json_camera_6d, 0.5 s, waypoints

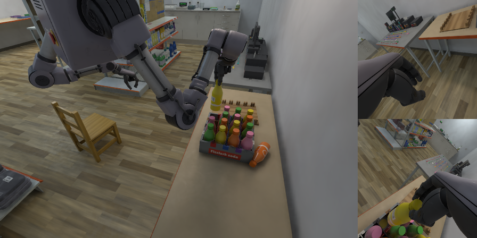R 189 -182 819, 2 79 62, -2 -62 79, 21, tips 15 27 124, 22 63 125, 5 64 125, -12 43 56, -28 39 51. L -304 -215 1137, 13 81 58, -77 45 -45, 20, tips 15 -29 124, 22 -64 125, 5 -65 125, -11 -41 66, -27 -38 60. Base. Camera 1496, -2 -78 -62
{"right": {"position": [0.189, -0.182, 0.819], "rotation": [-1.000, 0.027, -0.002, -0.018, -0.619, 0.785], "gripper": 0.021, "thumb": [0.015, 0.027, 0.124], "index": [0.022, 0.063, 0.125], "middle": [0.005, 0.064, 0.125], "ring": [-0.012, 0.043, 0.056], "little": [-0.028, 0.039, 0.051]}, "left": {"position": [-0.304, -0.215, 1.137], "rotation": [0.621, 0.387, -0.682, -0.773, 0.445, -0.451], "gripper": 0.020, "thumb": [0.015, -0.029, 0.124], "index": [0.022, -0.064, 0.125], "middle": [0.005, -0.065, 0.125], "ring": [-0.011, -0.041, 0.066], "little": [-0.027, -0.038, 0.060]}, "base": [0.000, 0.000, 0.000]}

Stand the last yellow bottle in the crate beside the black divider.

{"right": {"position": [0.189, -0.083, 0.899], "rotation": [-1.000, 0.026, -0.003, -0.018, -0.612, 0.791], "gripper": 0.007, "thumb": [0.019, 0.058, 0.112], "index": [0.021, 0.046, 0.119], "middle": [0.005, 0.048, 0.118], "ring": [-0.012, 0.043, 0.056], "little": [-0.027, 0.039, 0.052]}, "left": {"position": [-0.304, -0.215, 1.137], "rotation": [0.621, 0.387, -0.682, -0.773, 0.445, -0.451], "gripper": 0.021, "thumb": [0.015, -0.029, 0.124], "index": [0.022, -0.065, 0.125], "middle": [0.005, -0.065, 0.125], "ring": [-0.011, -0.041, 0.066], "little": [-0.027, -0.038, 0.060]}, "base": [0.000, 0.000, 0.000]}
